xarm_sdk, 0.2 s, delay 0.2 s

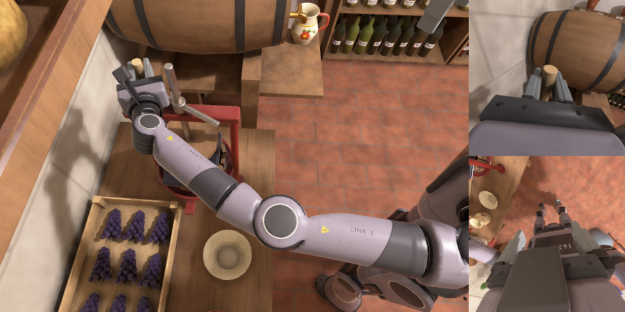R 341 6 643, 0 0 -100, 0 -100 0, 94. L 748 421 478, 90 -41 -14, -42 -91 0, 26. Camera 215 577 987, 37 -29 -88, -65 -76 -2
right.set_servo_cartesian([340.6, 5.7, 642.9, -179.8, -0.1, 0.0])
right.set_gripper_position(850)
left.set_servo_cartesian([748.3, 421.5, 477.7, 179.4, -82.1, -24.0])
left.set_gripper_position(232)

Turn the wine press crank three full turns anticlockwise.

right.set_servo_cartesian([341.3, 6.4, 642.6, -179.9, -0.1, 0.0])
left.set_servo_cartesian([707.1, 476.5, 477.5, 180.6, -72.9, -16.4])
left.set_gripper_position(151)
